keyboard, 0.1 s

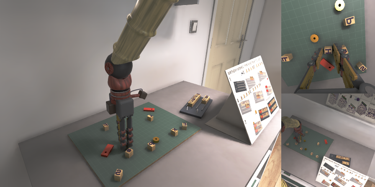R -65 403 496, 0 100 0, 49 0 -87, 34. Base. Camera 445, 0 40 91, 100 1 0

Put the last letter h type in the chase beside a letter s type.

-
